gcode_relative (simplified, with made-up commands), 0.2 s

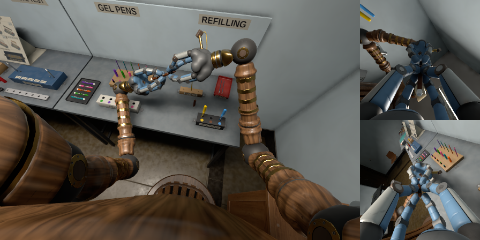R 563 150 320, -4 88 -47, -3 -47 -88, 17, tips 0 -19 179, 19 -1 179, 1 18 179, -16 2 178. L 559 204 292, 2 -87 49, 100 3 1, 6, tips 0 13 178, 12 1 178, 1 -13 180, -15 -1 179. Camera 100 15 771, 47 10 -88, 22 -98 0

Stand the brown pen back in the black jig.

T1 G91 G1 X-0.7 Y0.5 Z0.1 A0.1 B-3.0 C1.5 S17.9
T1 M100 (index) -1.0 1.0 0.2
T2 G91 G1 X0.2 Y0.5 Z0.1 A-0.1 B2.6 C-1.5 S0.0
T2 M100 (middle) -0.7 1.8 -0.9
T2 M100 (ring) 0.9 1.1 -0.3
